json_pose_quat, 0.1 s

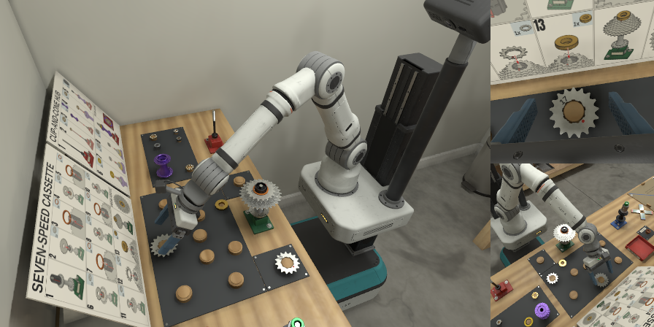R 728 150 61, 62 -4 -79, -6 -100 0, 87. Camera 721 701 762, -28 -70 -66, -94 35 3
{"arm": {"position": [0.728, 0.150, 0.061], "rotation": [0.009, 0.944, -0.030, 0.328], "gripper": 0.087}}

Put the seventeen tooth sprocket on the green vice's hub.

{"arm": {"position": [0.728, 0.150, 0.055]}}
